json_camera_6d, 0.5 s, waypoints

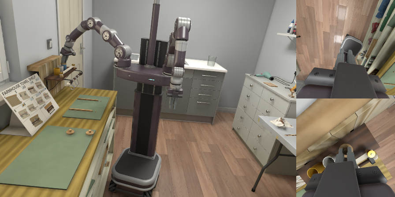R -735 -325 1842, -45 76 47, 41 -30 86, 14. L 153 52 1329, -10 92 37, -100 -9 -4, 13. Base. Camera 739, 10 -93 -37
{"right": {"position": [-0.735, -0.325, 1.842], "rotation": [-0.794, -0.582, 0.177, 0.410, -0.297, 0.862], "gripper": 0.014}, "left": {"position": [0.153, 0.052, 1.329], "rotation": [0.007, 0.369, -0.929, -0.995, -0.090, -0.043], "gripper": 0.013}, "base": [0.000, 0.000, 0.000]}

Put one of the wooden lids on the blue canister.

{"right": {"position": [-0.737, -0.321, 1.844], "rotation": [-0.802, -0.567, 0.187, 0.410, -0.296, 0.863], "gripper": 0.000}, "left": {"position": [0.151, 0.050, 1.330], "rotation": [0.007, 0.368, -0.930, -0.995, -0.087, -0.042], "gripper": 0.013}, "base": [0.000, 0.000, 0.000]}
